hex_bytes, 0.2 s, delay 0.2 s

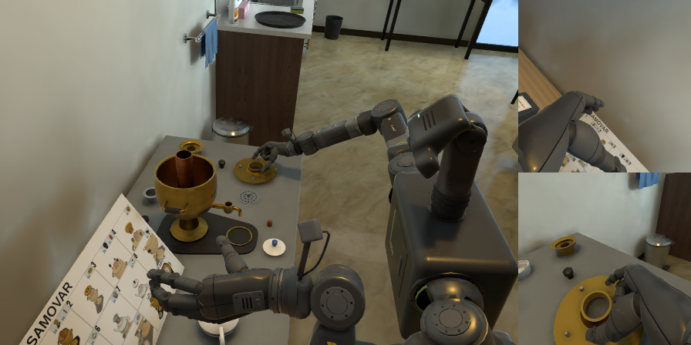R 52 880 1243, -65 71 -27, -39 0 92, 54, tips 15 0 125, 15 94 126, 6 43 74, -10 40 66, -21 39 60. L -77 456 385, -64 24 73, 75 1 66, 96, tips 15 12 123, 21 -106 124, 4 -106 125, -13 -107 122, -28 -104 102. Base. Camera 921, 4 60 80, 100 -6 0

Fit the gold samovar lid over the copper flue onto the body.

7FE8068198008008008657FF81D8008017DE800800800800800800800800800800800800800800800800000800800800800800800800800800800800800800800800800800800
